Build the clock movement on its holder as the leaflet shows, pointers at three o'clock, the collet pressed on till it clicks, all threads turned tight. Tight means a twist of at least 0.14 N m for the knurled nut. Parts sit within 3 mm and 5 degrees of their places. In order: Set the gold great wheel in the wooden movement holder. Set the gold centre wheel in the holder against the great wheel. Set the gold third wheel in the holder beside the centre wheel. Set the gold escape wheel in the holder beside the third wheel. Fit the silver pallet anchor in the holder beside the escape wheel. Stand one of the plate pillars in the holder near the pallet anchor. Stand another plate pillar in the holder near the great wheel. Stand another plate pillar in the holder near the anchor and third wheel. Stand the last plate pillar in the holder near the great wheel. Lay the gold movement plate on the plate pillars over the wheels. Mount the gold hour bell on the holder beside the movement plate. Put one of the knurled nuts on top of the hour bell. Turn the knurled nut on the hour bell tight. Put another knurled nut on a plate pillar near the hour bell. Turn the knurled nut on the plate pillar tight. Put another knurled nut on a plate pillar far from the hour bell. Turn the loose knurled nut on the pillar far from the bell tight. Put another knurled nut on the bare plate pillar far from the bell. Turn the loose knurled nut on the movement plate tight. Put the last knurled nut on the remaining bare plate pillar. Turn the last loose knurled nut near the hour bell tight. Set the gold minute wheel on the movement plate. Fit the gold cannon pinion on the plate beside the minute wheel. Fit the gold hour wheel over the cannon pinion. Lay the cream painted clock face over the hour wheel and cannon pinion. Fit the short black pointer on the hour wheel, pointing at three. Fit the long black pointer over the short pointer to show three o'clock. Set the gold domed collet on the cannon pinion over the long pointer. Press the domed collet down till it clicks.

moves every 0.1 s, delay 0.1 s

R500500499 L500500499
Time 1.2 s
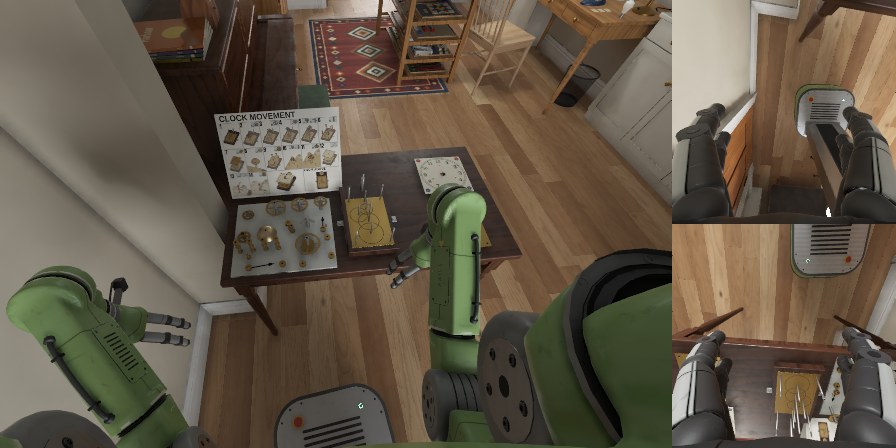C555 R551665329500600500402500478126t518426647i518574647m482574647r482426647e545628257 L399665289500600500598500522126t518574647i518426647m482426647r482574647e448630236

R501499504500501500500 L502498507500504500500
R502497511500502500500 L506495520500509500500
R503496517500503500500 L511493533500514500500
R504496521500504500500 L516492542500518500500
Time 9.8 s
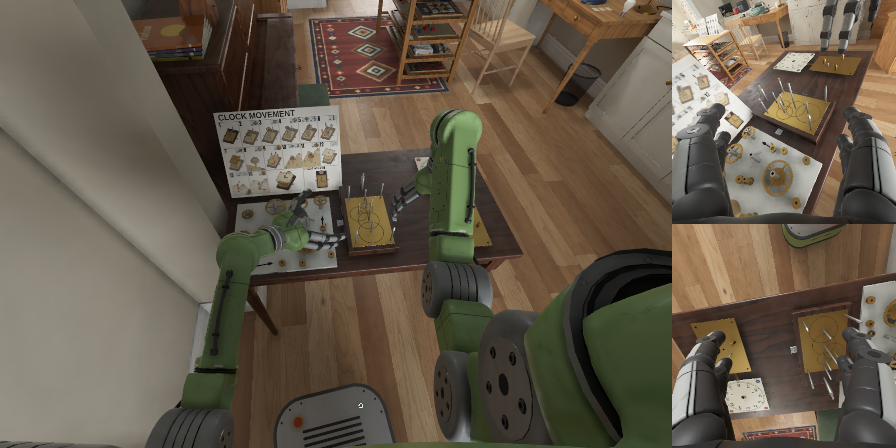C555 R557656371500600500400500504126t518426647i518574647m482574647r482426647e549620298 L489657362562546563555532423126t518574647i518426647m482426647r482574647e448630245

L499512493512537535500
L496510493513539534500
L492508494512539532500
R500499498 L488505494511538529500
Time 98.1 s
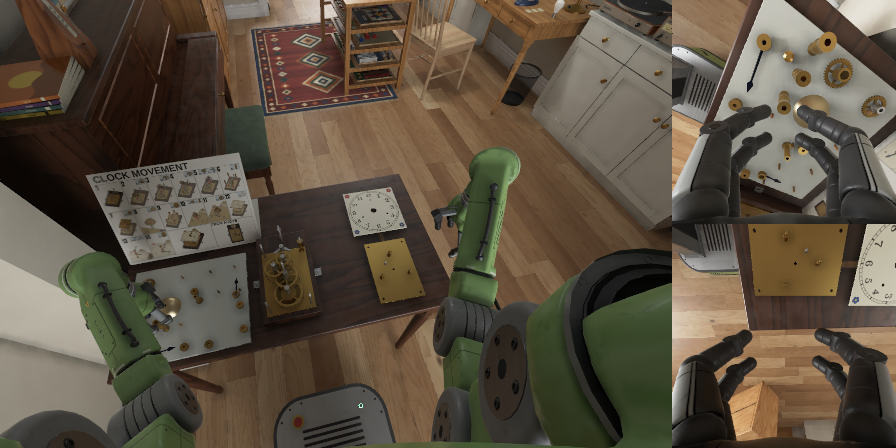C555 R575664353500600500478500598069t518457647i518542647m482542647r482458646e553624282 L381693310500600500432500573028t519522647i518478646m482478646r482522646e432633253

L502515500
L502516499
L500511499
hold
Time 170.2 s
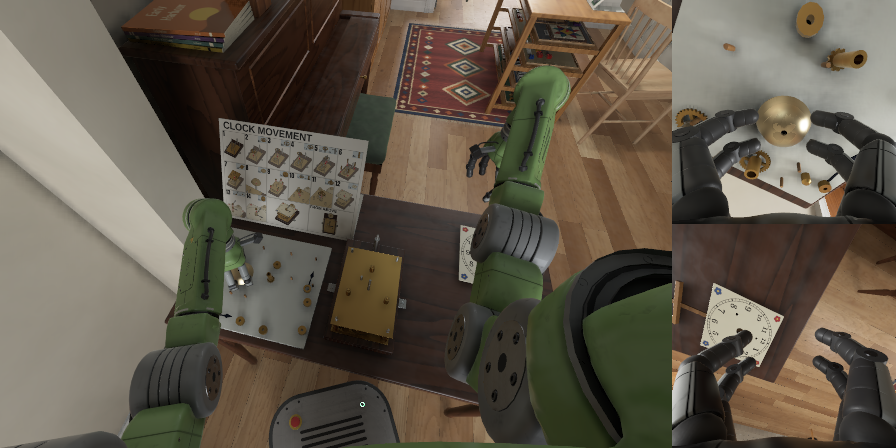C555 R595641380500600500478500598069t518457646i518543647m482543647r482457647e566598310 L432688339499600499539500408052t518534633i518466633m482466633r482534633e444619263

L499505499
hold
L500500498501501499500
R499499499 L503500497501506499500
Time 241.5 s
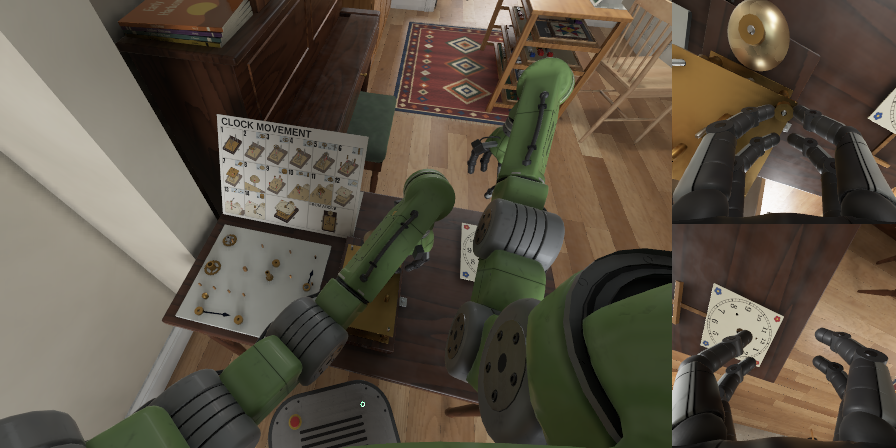C555 R594638380500600500478500598069t518457646i518543647m482543647r482457647e566595310 L538661334500600500599500514018t519516647i518482647m482488645r482512645e487617278

L499499499i499507498m500503499r500497499
Li499506498
Lt500498499i500503499m500500499r500500499
Lt500500499i500499500m500498501r500502501
L499498499t500501500m500497501r500503501
Lt500502500i500498500m500496501r500504501
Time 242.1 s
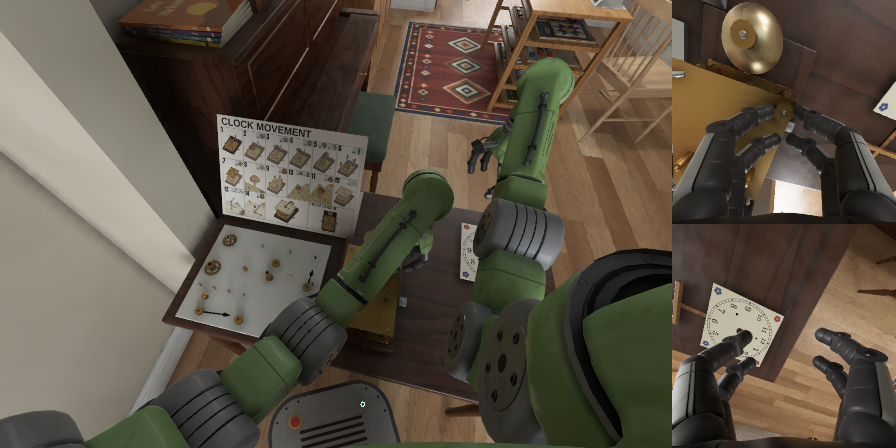C555 R594638380500600500478500598069t518457646i518543647m482543647r482457647e566595310 L537661334500600500600500510019t519517647i518482647m482489645r482511645e487617278

L500499499500488500500t500502500i500498500m500496500r500504500
L504499500500465500500t500503500i500497500m500496500r500504500
L507499502500449500500t500504500i500497500m500493501r500507501
L507499503500444500500
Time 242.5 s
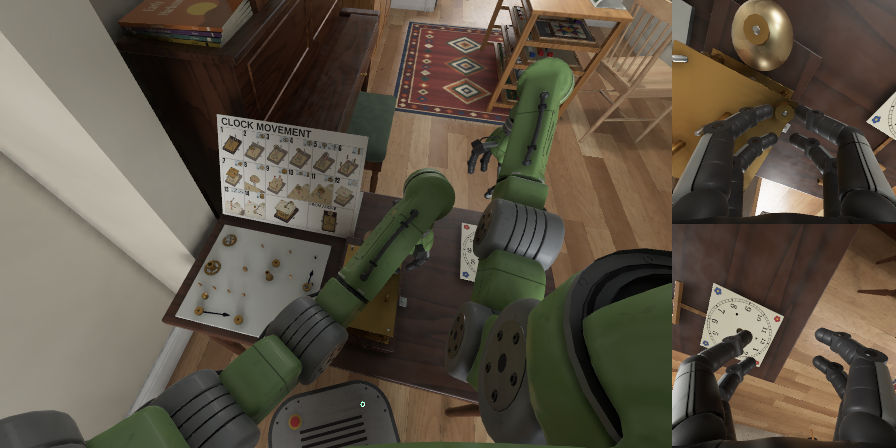C555 R594638380500600500478500598069t518457646i518543647m482543647r482457647e566595310 L538661334500600500594500533024t519519647i518480647m482485646r482515646e488616278

L505499504500444500500
L503499506501444500500m500498500r500502500
L501499507501444500500
L500499507500443499500m500499500r500501500
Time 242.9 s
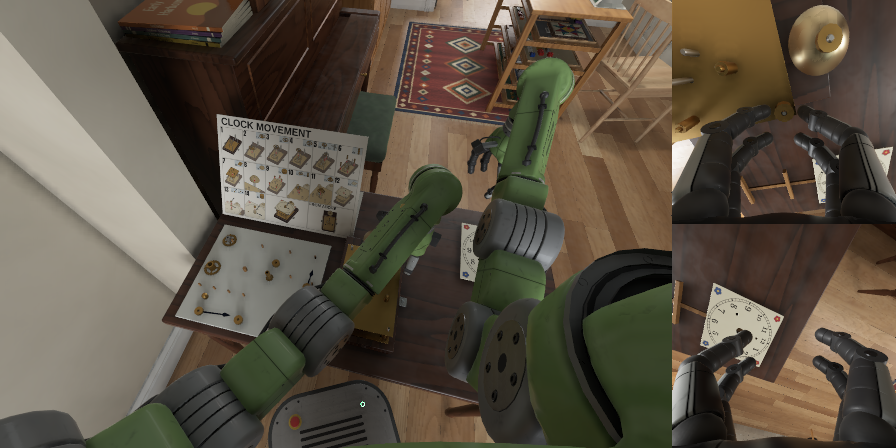C555 R594638380500600500478500598069t518457646i518543647m482543647r482457647e566595310 L541661336499600500539500592029t519522647i518478647m482479646r482521647e490610280

L499499507500444499500
L497499507500444500500e501492506
L495499506500444500500e500495506
Re501500501 L494499505500444500500e498493504
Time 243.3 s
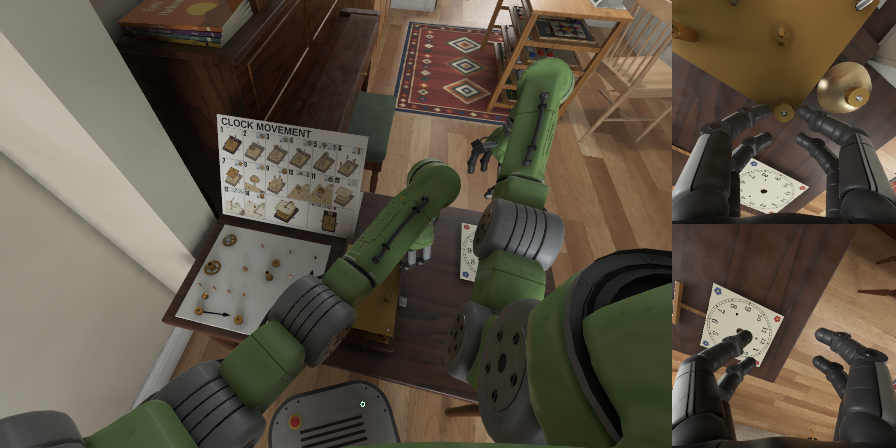C555 R594638380500600500478500598069t518457646i518543647m482543647r482457647e566595310 L541661340500600500456500590029t519522647i518478647m482478646r482522647e490606282

L492498504501443500500
L491499502501443500500
L491500500500444500500
L491499500500444500500
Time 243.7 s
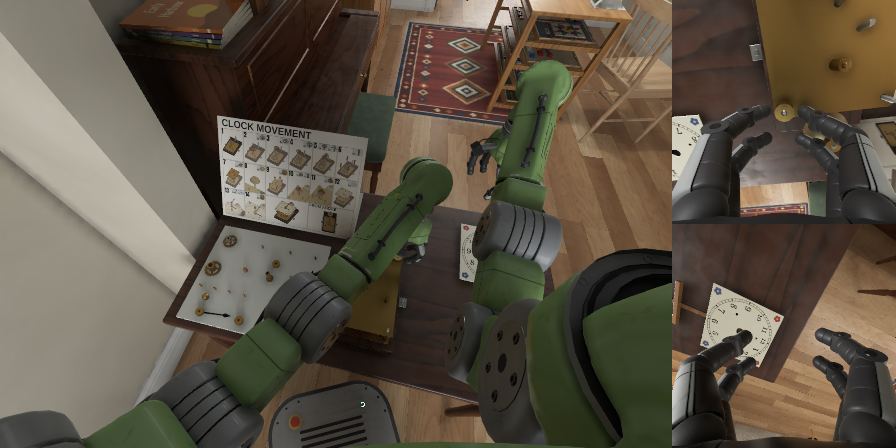C555 R594639379500600500478500598069t518457646i518543647m482543647r482457647e566596310 L538662342500600500404500527029t519522647i518478647m482478646r482522647e488604283

L490499497500444500500
L491499495500443500500
L492499494500443500500
L493499492500444500500
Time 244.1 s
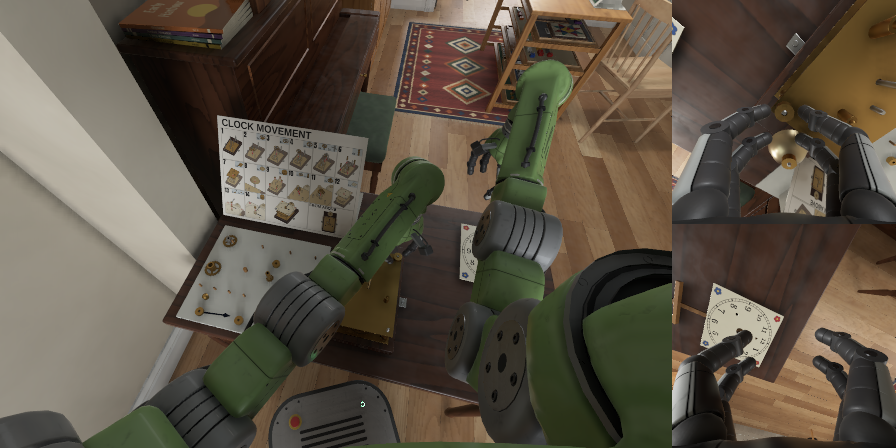C555 R594639379500600500478500598069t518457646i518543647m482543647r482457647e566596310 L534662342500600500416500446029t519522647i518478647m482478646r482522647e486602281

L495499491500444500500e496499495
L497499491500444500500e497504495
L498499490500444500500
L500499490500443500500e499500495
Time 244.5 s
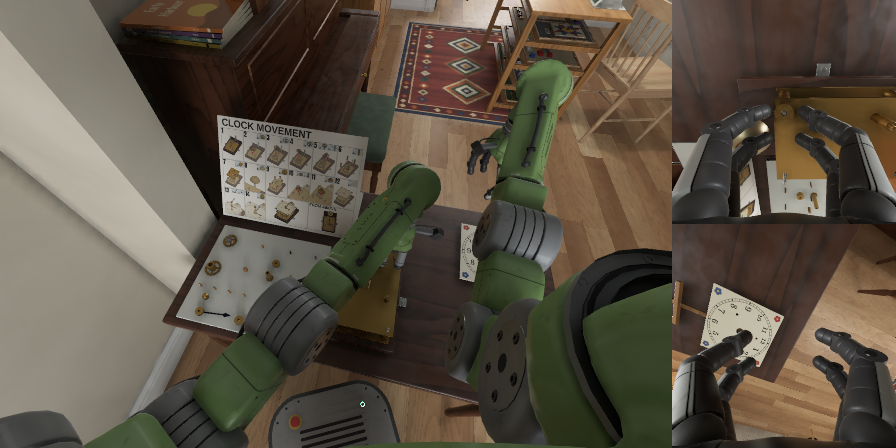C555 R594639380500600500478500598069t518457646i518543647m482543647r482457647e566596310 L533661339500600500484500401029t519522647i518478647m482478646r482522647e484601278

L502499491500443500500e500501496
L504499492500443500500e502502497
L503499493500456500500e502501499
L501500496500479500500e501501500
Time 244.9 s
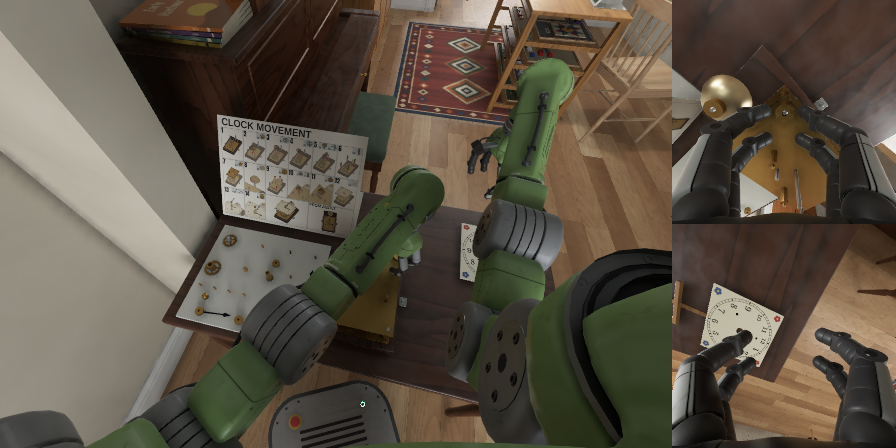C555 R594638380500600500478500598069t518457646i518543647m482543647r482457647e566595310 L534661335500600500564500423029t519522647i518478647m482478646r482522647e483601276

Le501499501
hold
L499500498500500500500
hold
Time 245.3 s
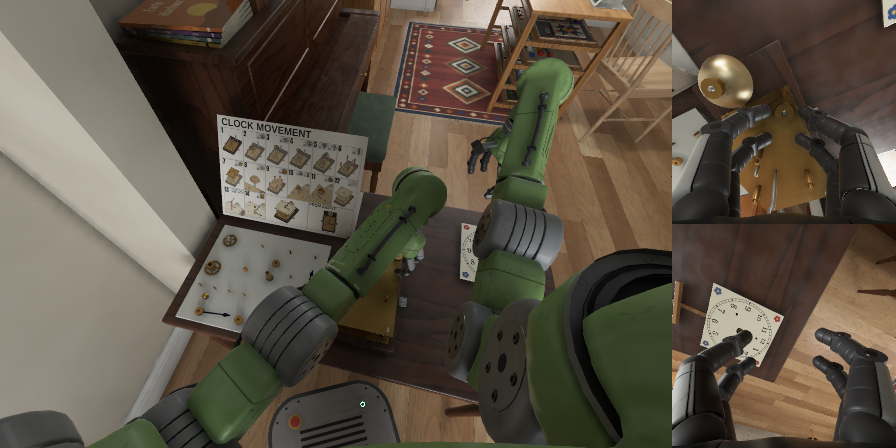C555 R594638380500600500478500598069t518457646i518543647m482543647r482457647e566595310 L534661335500600500577500436029t519522647i518478647m482478646r482522647e483601276

L499499499
L499499499t500495500i500505500m500505500r500495500
L499500498
Lt500495500i500505500m500505500r500495500
Lt500496499i500506499m500505499r500495499
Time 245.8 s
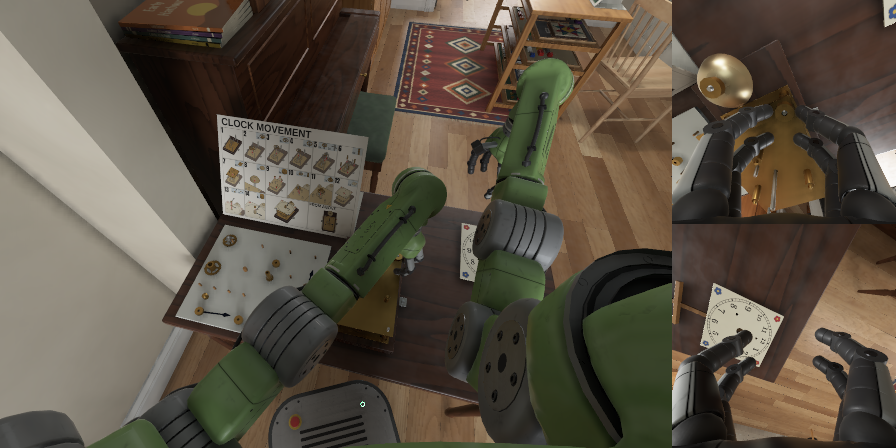C555 R594638380500600500478500598069t518457646i518543647m482543647r482457647e566595310 L534661335500600500577500437022t519518647i518481647m482482646r482518647e483601276

L498499500500513500500t500486494i500521491m500520492r500480492
L496500503500535500500t500476488i500534481m500532482r500468482
L495499506500550499500t500476488i500535480m500528483r500471483
L496498507500555499500t500479490i500531484m500519489r500480489
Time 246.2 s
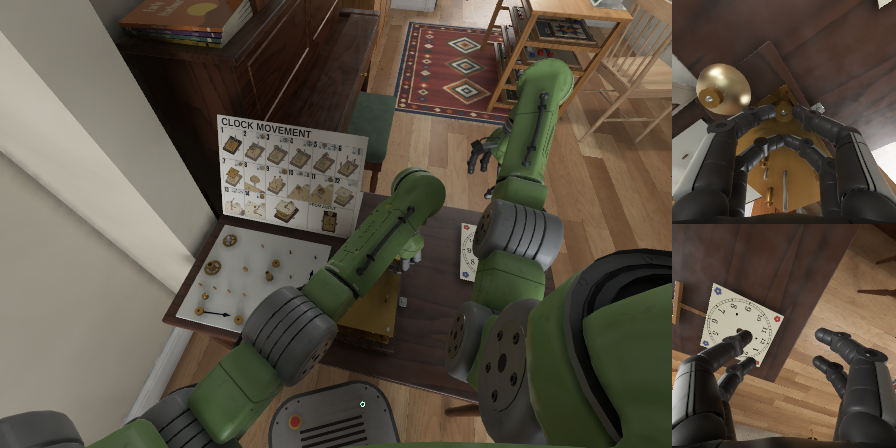C555 R594638380500600500478500598069t518457646i518543647m482543647r482457647e566595310 L533661335500600500560500420015t519515646i518484646m482495642r482505642e483602276

L498498507500556500500t500481492i500528487m500516492r500484492
L500499508501556500500t500483493i500525489m500514494r500486494
L502499507500556500500t500484494i500524490m500512495r500488495
L503499506500556500500t500486494i500520492m500509496r500491496
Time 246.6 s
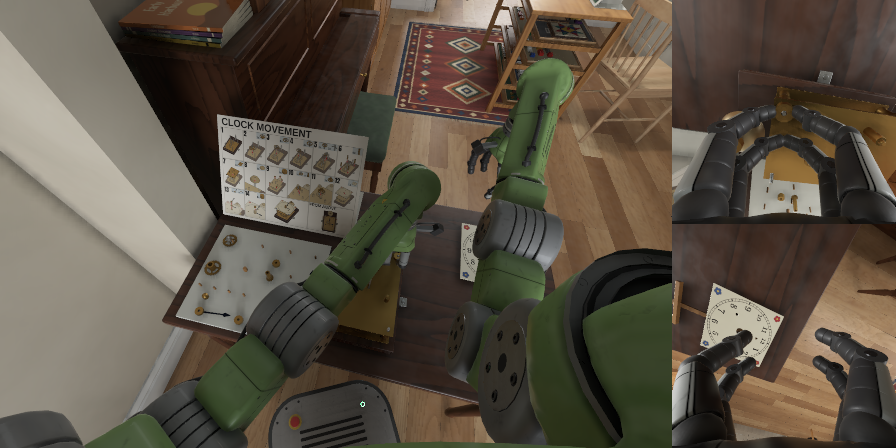C555 R594638380500600500478500598069t518457646i518543647m482543647r482457647e566595310 L533661339500600500481500402015t519515646i518485646m482495642r482505643e484604279

L505499505500557499500t500489496i500516494m500505498r500495498
L506499504500557499500t500492497i500512495m500501499r500499499
L507499502501556500500t500494498i500509497m500499501r500501501
L508499500501556500500t500495498i500507498m500497501r500503501
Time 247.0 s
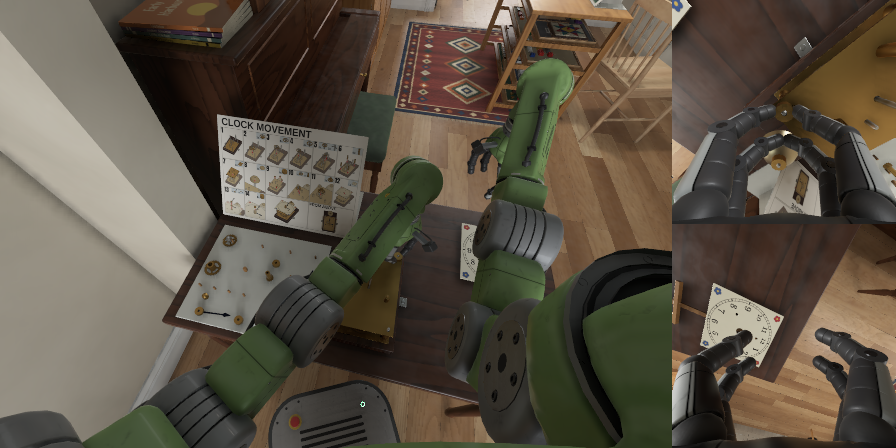C555 R594638379500600500478500598069t518457646i518543647m482543647r482457647e566595310 L535661342500600499414500449016t519516647i518484647m482494643r482506643e486605282

L508499499500556500500t500496498i500505498m500496501r500504501
L508499497500556500500t500497499i500504499m500496501r500504501
L507499495500556500500t500496499
L506499494500556499500t500492498i500509497m500503499r500497499
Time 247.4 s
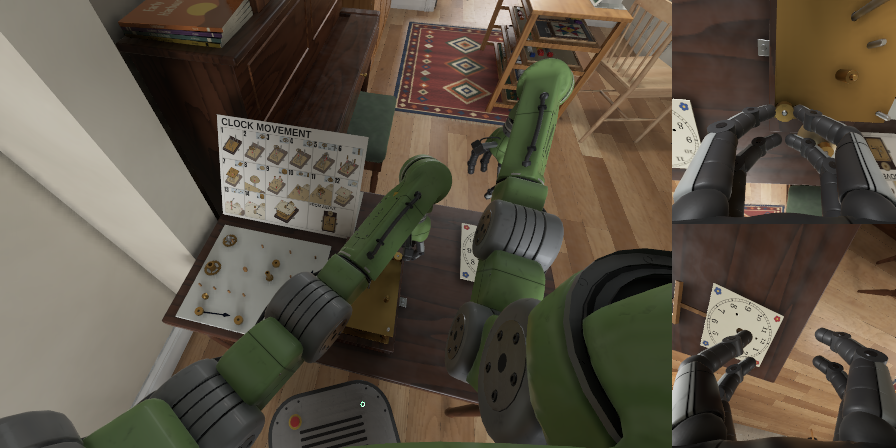C555 R594638379500600500478500598069t518457646i518543647m482543647r482457647e566595310 L538661342499600500404500530017t519517647i518484647m482490644r482510645e489606283

L505499493500556499500t500489495i500515494m500509496r500491496
L504500491500556500500t499489496m500508497
L502500490501556500500t499492497i500511496m500502499r500498499
L500499490500556500500t500493498i500510497m500500501r500500501
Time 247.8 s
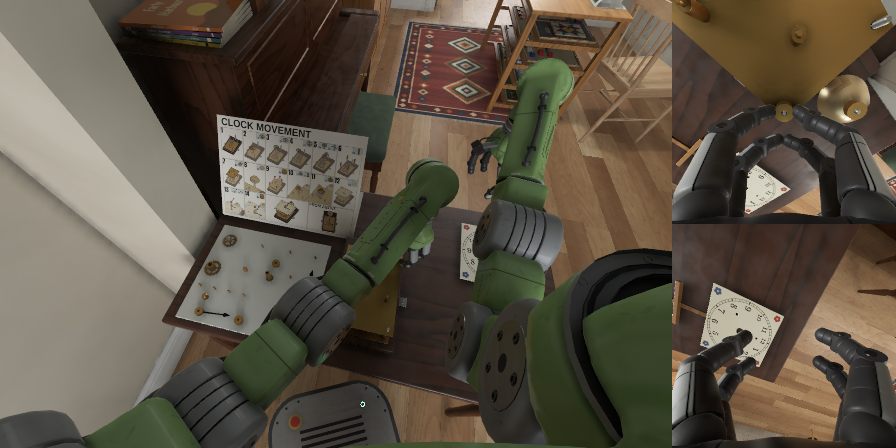C555 R594638379500600500478500598069t518457646i518543647m482543647r482457647e566595310 L541661340500600500458500591016t519516646i518484646m482494643r482506643e490609282

L499499490500556500500i500509497m500499501r500501501
L497499490500556500500t500494497i500508497
L495500491500556500500t500495498i500506498m500498501r500502501
L494500492500556500500t500496498i500505498m500496501r500504501
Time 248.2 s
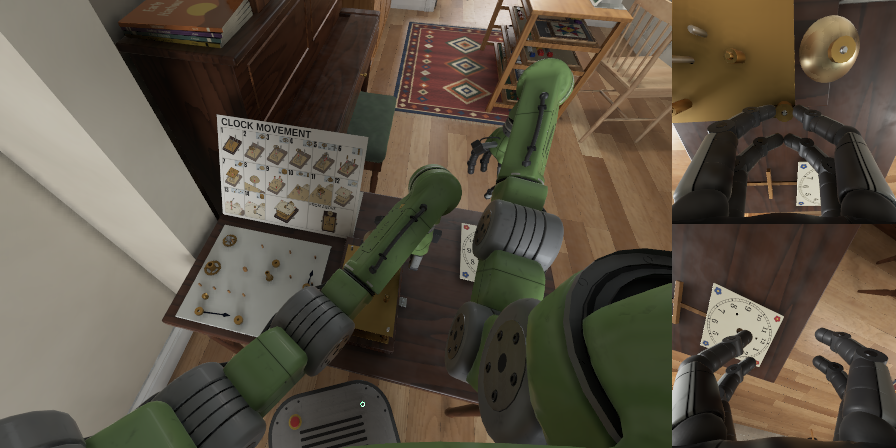C555 R594638380500600500478500598069t518457646i518543647m482543647r482457647e566595310 L541661336500600500540500592017t519516647i518484647m482492644r482508644e489613280

L492499493500556500500t500496499m500497501r500503501
L491499495500556500500t500495499i500507498m500499500r500501500
L493499497500543500500t500491497i500511496m500505498r500495498
L496499498500521500500t500490496i500513495m500507497r500493497
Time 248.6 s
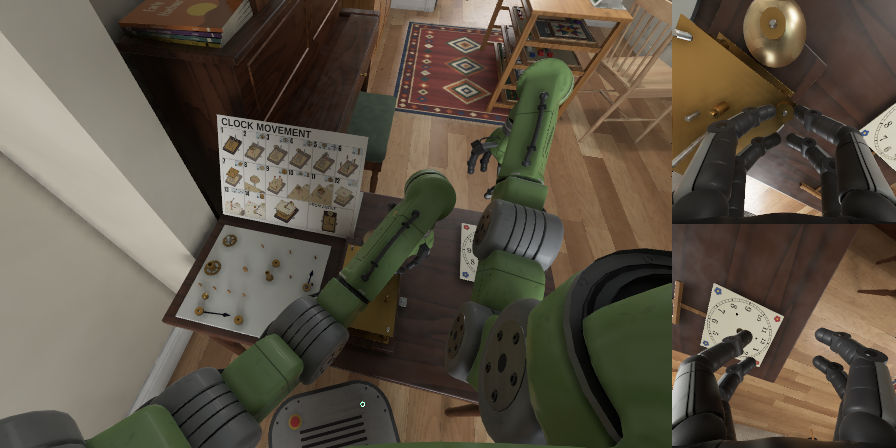C555 R594638380500600500478500598069t518457646i518543647m482543647r482457647e566595310 L538661334500600500595500531017t519516647i518484647m482489645r482510645e487617278

Lt500492497i500511496m500504498r500496498
Lt500494498i500509497m500499500r500501500
L499499498500500500500t500495498i500507498m500498501r500502501
L499499499t500497499i500504499m500499500r500501500
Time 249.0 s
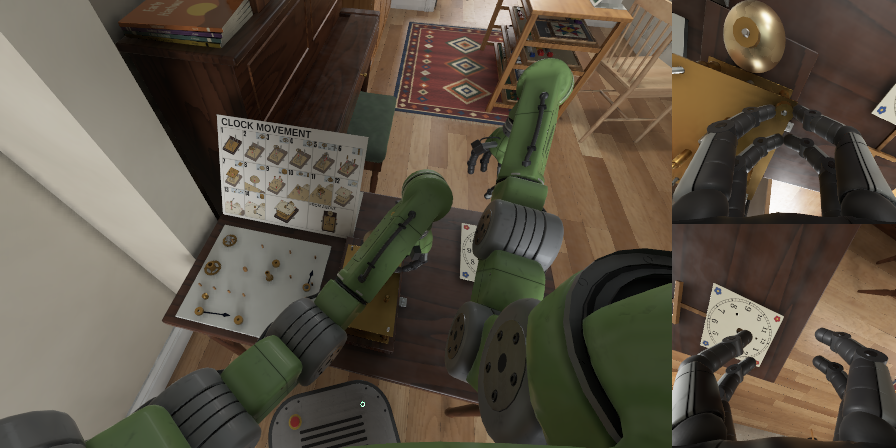C555 R594638380500600500478500598069t518457646i518543647m482543647r482457647e566595310 L537661333500600500599500513017t519516647i518484647m482492644r482508644e487618278

L499498499t500499500i500501500m500501500r500499500
Lt500501500i500499500m500500499r500500499
Lt500501500i500499500m500499500r500501500
L501499500500487500500t500502499i500498499m500498500r500502500
L504499501500465500500t500502499i500497499m500497500r500503500
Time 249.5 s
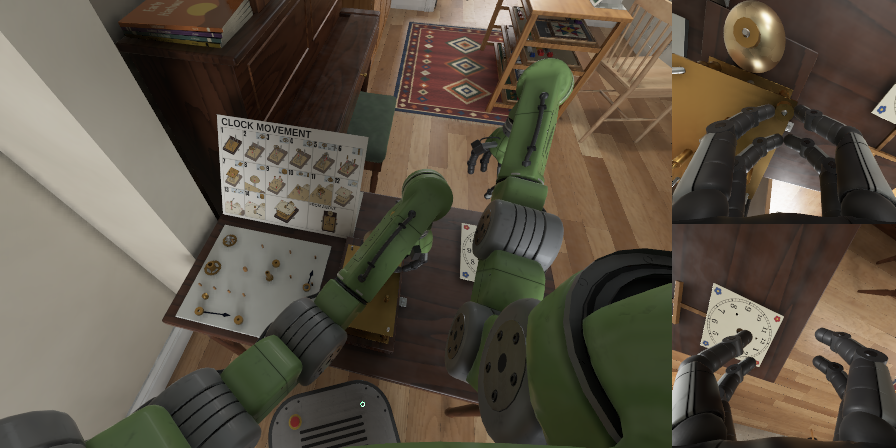C555 R594638380500600500478500598069t518457646i518543647m482543647r482457647e566595310 L537661334500600500599500513020t519518647i518482647m482492643r482508643e487618278

L506498502500449500500t500505500i500496500m500491502r500509502
L506499503500444500500t500503500m500490502r500510502
L506499505501444500500m500491502r500509502
L504499506501444500500m500494502r500506502
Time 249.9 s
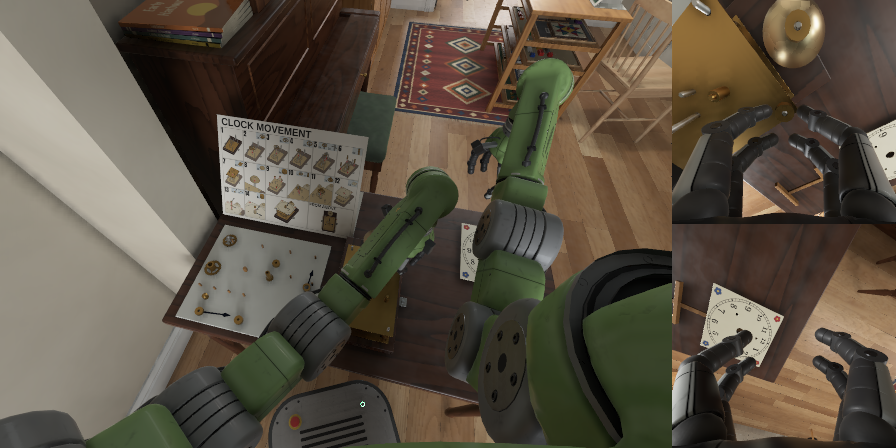C555 R594638380500600500478500598069t518457646i518543647m482543647r482457647e566595310 L540661335500600500570500571027t519522647i518479647m482484645r482515645e489614279

L502499506500444500500
L500498507500443500500
L498498508500444500500r500501500
L496499507501444499500e500493506
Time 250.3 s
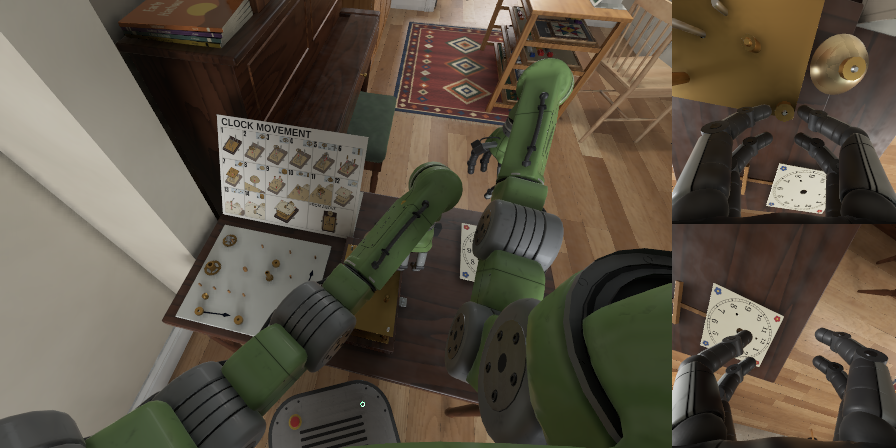C555 R594638380500600500478500598069t518457646i518543647m482543647r482457647e566595310 L541661338499600500494500600028t519522646i518478647m482479647r482521647e490608281

L494499506501443500500e499496506
L493499505500443500500
L493499503500444500500
L492499502500444500500
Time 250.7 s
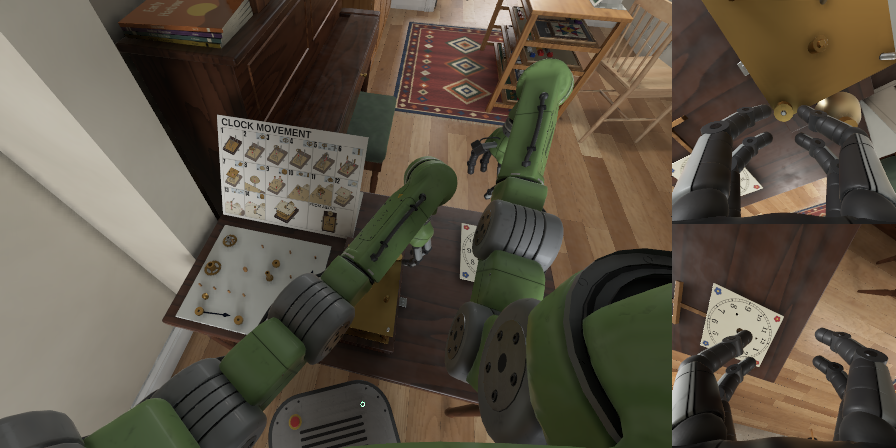C555 R594639380500600500478500598069t518457646i518543647m482543647r482457647e566595310 L539661342499600500421500561028t519522646i518478647m482479647r482522646e490606283

L491499501500444500500
L490499498500443500500
L490499496501444500500
L491500495500444500500
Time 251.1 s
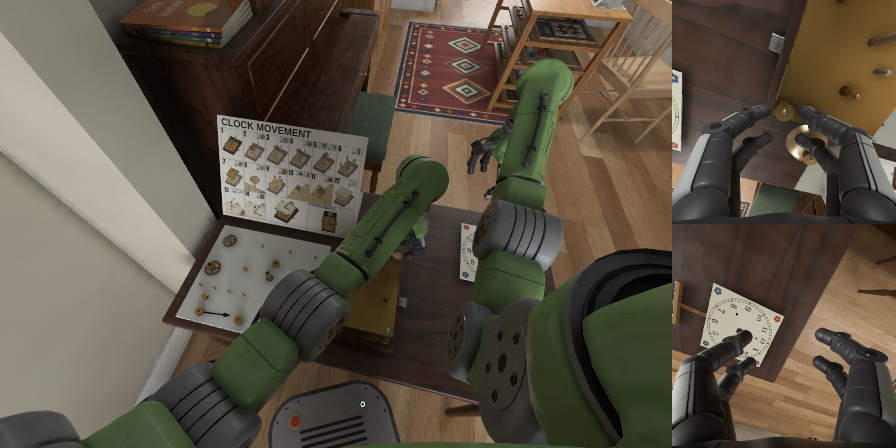C555 R594639379500600500478500598069t518457646i518543647m482543647r482457647e566595310 L536661342500600499402500482028t519522646i518478647m482479647r482522646e487603283

L492499494500444500500
L494499492500443500500e495498495
L495499491500443500500
L497499491500444500500
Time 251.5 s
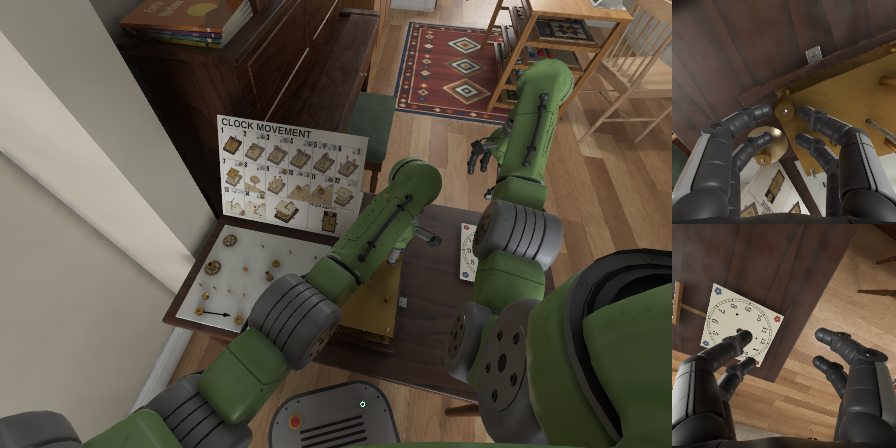C555 R594639380500600500478500598069t518457646i518543647m482543647r482457647e566595310 L533661340500600500449500414028t519522646i518478647m482479647r482522646e484601280

L499499490500444500500e498498495
L500500490500443500500e499501495
L502499491500443500500e501502496
L504499491500444500500e502500497
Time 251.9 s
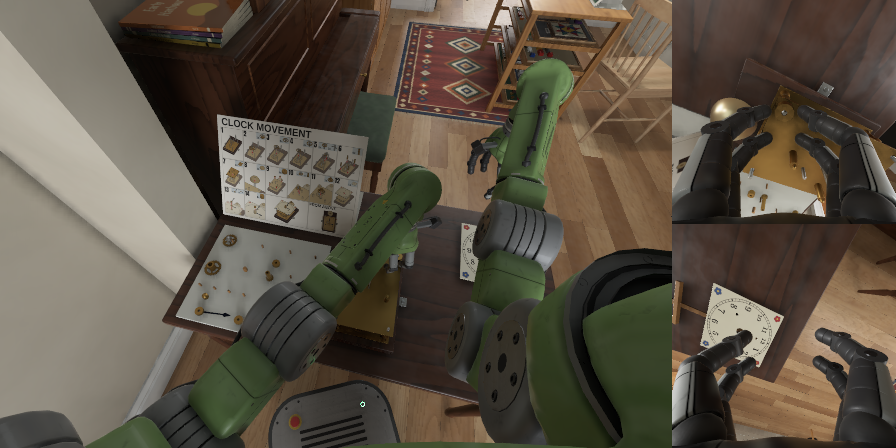C555 R594639380500600500478500598069t518457646i518543647m482543647r482457647e566595310 L533661337500600500530500405028t519522646i518478647m482479647r482522646e483601277

Re501501501 L503500493500457500500e502497498
L501499497500479500500
L500499498500494500500
hold
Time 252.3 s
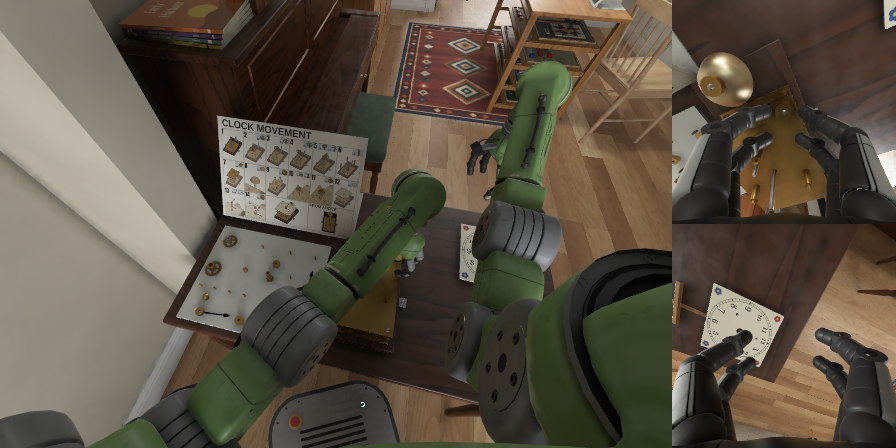C555 R594639380500600500478500598069t518457646i518543647m482543647r482457647e566596310 L534662335500600500579500439028t519522646i518478647m482479647r482522646e483601276

hold
L499500498t500496500i500505500m500505500r500495500
L499501498
Lt500496500i500505500m500505500r500495500
L499500499500504500500t500499500i500502500m500502500r500499500
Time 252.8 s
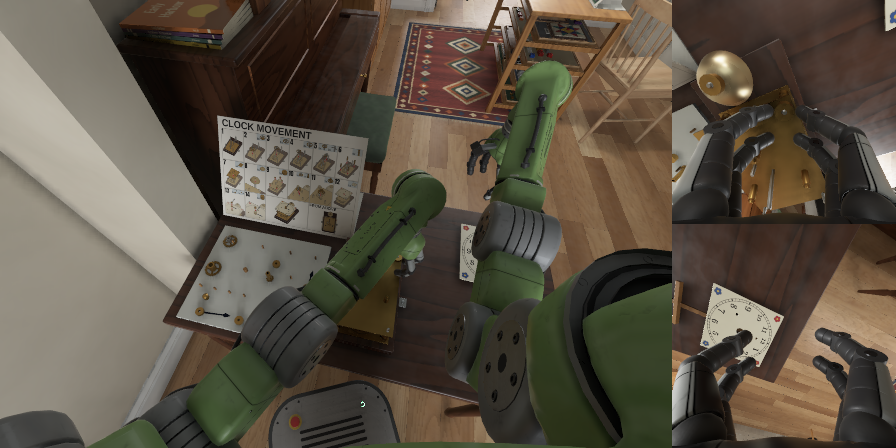C555 R594639380500600500478500598069t518457646i518543647m482543647r482457647e566596310 L534662334500600500580500439022t519519646i518481647m482482647r482519647e483601276

L497499502500524500500t500491497i500514495m500513495r500487495
L495499504500545500500t500480491i500530485m500528485r500472486
L495499506500555500500t500474486i500538477m500534478r500466479
L497499507500556499500m500525484r500475484
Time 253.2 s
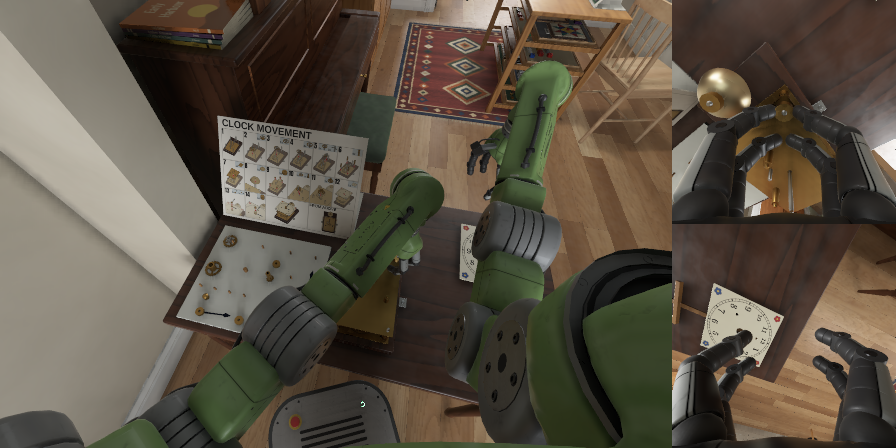C555 R594639380500600500478500598069t518457646i518543647m482543647r482457647e566596310 L533662335500600500554500416015t519515646i518484646m482495642r482506642e483602276

Re501499501 L499498508500557499500t499477489i500535481m500522488r500478488e503509508
L500498507500557500500t499479490i500532483m500520489r500480489
L502498507501557500500t500480491i500531484m500519490r500481490
L504499506500556500500t500481492i500530486m500518491r500482491
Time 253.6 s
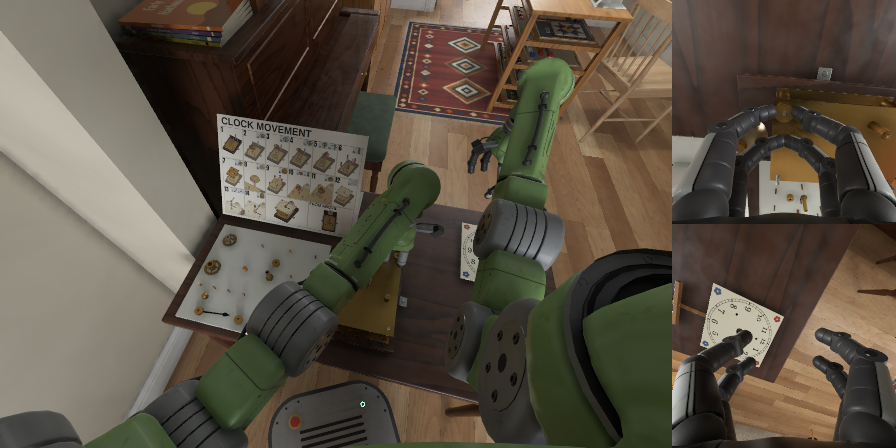C555 R594638379500600500478500598069t518457646i518543647m482543647r482457647e566595310 L533661339500600499473499404014t518514645i518484646m482495642r482505642e484604279

L505499505500556500500t500482492i500527487m500516492r500484492
L506499503500557499500t500484493i500525488m500513493r500486493
L507499501500557499500t500486494i500521491m500510495r500490495
L508499500501557500500t500488496i500518493m500507497r500493497
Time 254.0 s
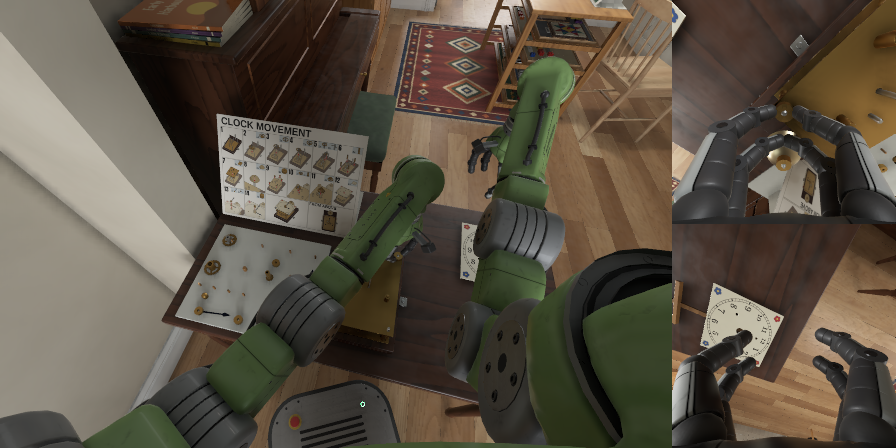C555 R594638379500600500478500598069t518457646i518543647m482543647r482457647e566595310 L535661342500600499410500456015t518515646i518485646m482495643r482506643e486605282

L508499498501556500500t500490496i500516494m500506498r500494498
L508499496500557500500t500490496i500515494m500505498r500495498
L507499495500557500500t500492497i500512496m500503499r500497499
L506499493500557500500t500493498i499510497m500501500r500499500
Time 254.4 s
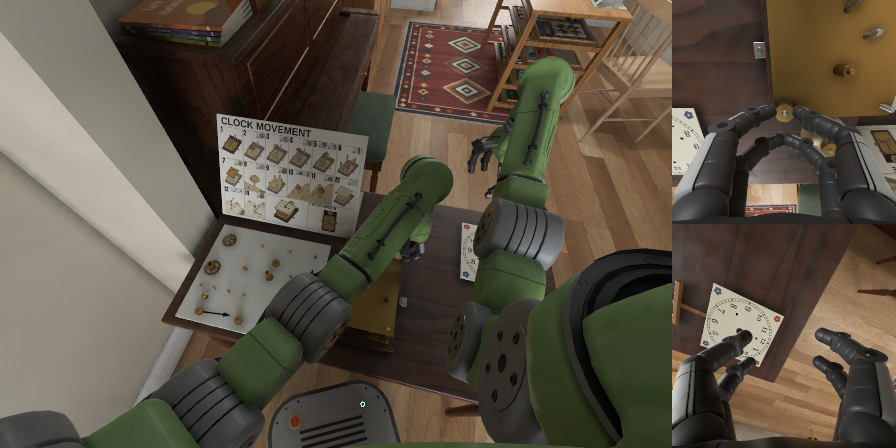C555 R594638379500600500478500598069t518457646i518543647m482543647r482457647e566595310 L539661342499600500408500539016t518516646i518485646m482494643r482506643e489606283

L504499492500556500500t500494498i499509497m500499500r500501500
L503499491500556499500t500495498i499508497m500498500r500502500
L501499490500556500500t500496499i499506498m500497501r500503501
L500499490500557500500i499505498m500497501r500503501
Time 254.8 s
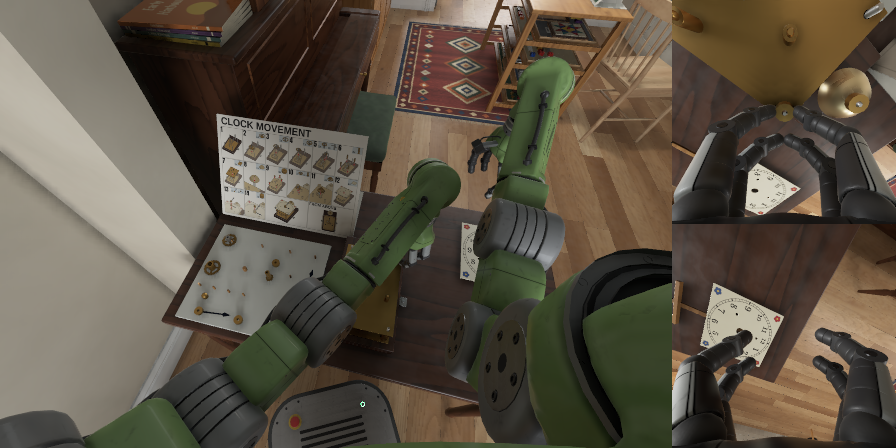C555 R594638379500600500478500598069t518457646i518543647m482543647r482457647e566595310 L541661339500600500468500595017t518517647i518484647m482493644r482508644e490609282

L498500490500557500500t500493498i499508497m500501500r500499500
L496499491500556500500t500493497i499509497
L494499492500556500500t500494497i499509497
L493500492500557500500t500495498i499507497m500499500r500501500
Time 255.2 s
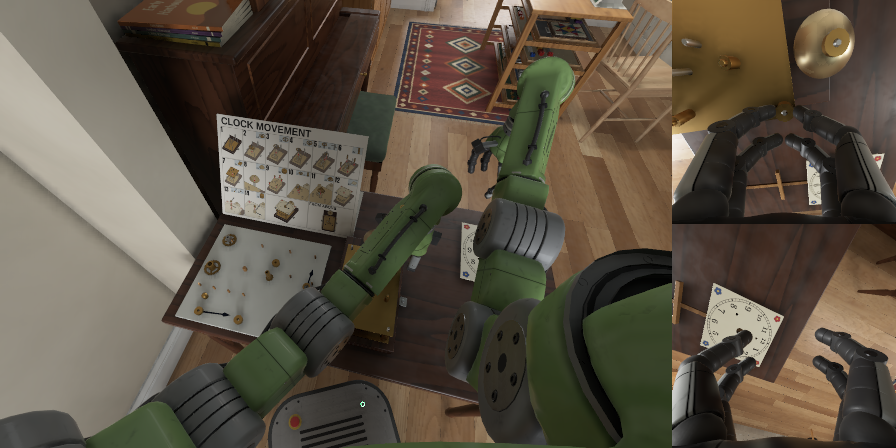C555 R594638380500600500478500598069t518457646i518543647m482543647r482457647e566595310 L541661336500600500550500587017t518516647i518484647m482492644r482509644e489613279

L492499494500557500500t500496499i499507498
L492499496500552500500t500493497i499510496m500502499r500498499
L494499497500533500500t500491497i499514495m500506498r500494498
L497499498500512500500i499514495
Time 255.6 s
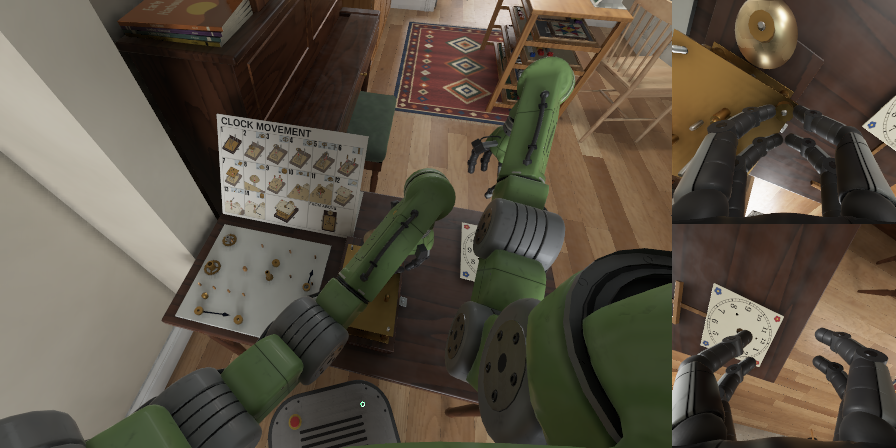C555 R594638380500600500478500598069t518457646i518543647m482543647r482457647e566595310 L538661334500600500598500522017t518516646i518483647m482492644r482509644e487617278

Li499514495
Lt500492497i499511496m500502499r500498499
Lt500494498i499509497m500500499r500500499
Lt500495498i499507497m500498500r500502500
Lt500497499i499504499m500499500r500501500
L499498499t500499500i500501500m500501500r500499500
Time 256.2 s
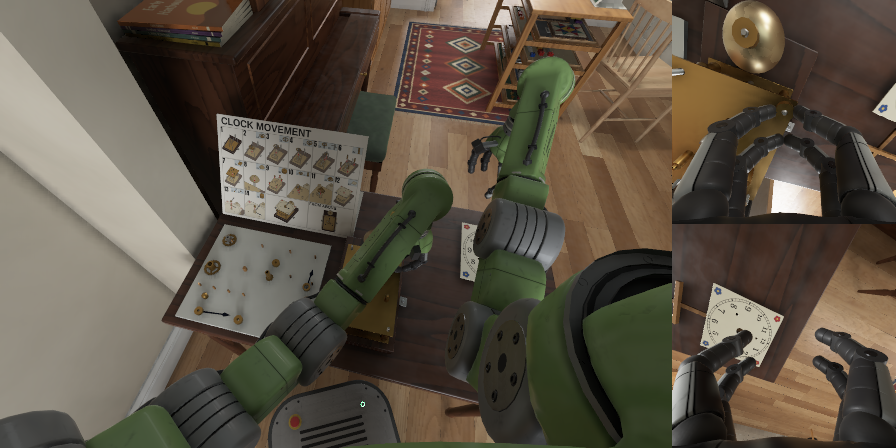C555 R594638380500600500478500598069t518457646i518543647m482543647r482457647e566595310 L537661333500600500599500512017t519516646i518484647m482493643r482508643e487618278

Lt500501500i500499500m500501500r500499500
Lt500501499m500499500r500501500
L501499500500487500500t500502499i500498499m500498500r500502500
L505499501500464500500t500503500i500497500m500497500r500503500
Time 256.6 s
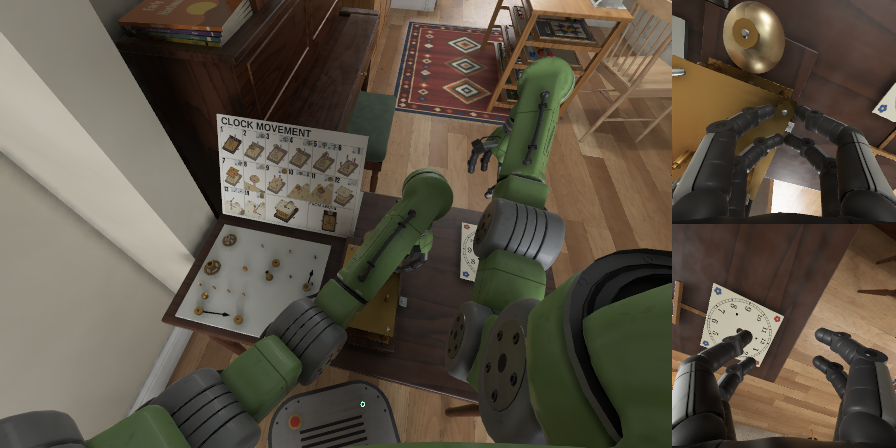C555 R594638380500600500478500598069t518457646i518543647m482543647r482457647e566595310 L537660334500600500599500514020t519518646i518482647m482492644r482508644e487618278

L507499502500448500500t500505501i500496500m500490502r500509502
L506499503500442500500t500502500m500489502r500510502
L505498505500441500500t500501500m500490502r500509502
L504499506501442500500
